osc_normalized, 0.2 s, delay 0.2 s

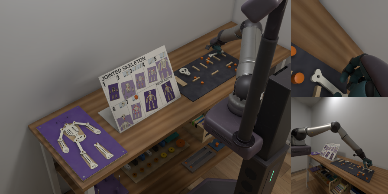R 610 -494 26, -7 -34 -94, 96 -28 3, 10, tips 18 29 106, 18 65 107, 7 43 74, -10 40 66, -22 39 59. Base. Camera -564 1105 1364, 57 -49 -66, -65 -76 0

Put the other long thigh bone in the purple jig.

[0.000, 0.002, -0.006, 0.000, 0.000, 0.000, 0.78, 0.000, 0.000, 0.000, 0.000, 0.000, 0.000, 0.000, 0.000, 0.000, 0.000, 0.000, 0.000, 0.000, 0.000, 0.000, 0.000, 0.000, 0.000]
